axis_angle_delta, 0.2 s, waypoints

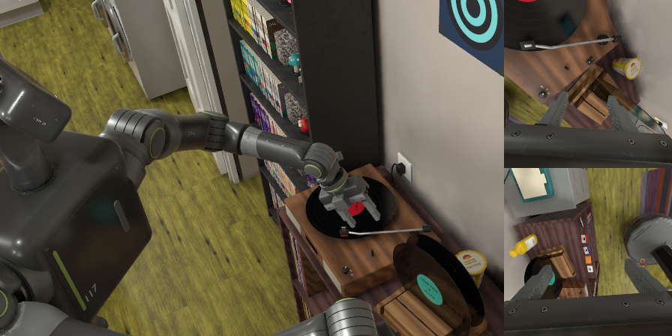R 625 24 417, 0 25 -97, -72 -67 -17, 110. L 442 532 233, 45 7 -89, 88 15 46, 60. Camera 854 -541 1426, -42 64 -65, 89 42 -17

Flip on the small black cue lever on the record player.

done
